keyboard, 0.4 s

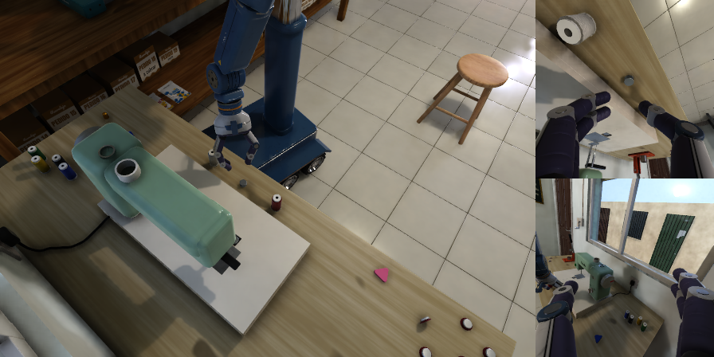R -471 352 837, 8 10 -99, -96 -27 -10, 126, tips 0 -75 146, 12 74 147, -12 74 147. L -60 721 521, 9 92 -39, 97 0 23, 38, tips 0 28 145, 12 -27 146, -12 -27 146. Camera 813, 3 84 54, 100 -3 0

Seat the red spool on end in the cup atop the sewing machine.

L> d62 s49 k1 q15
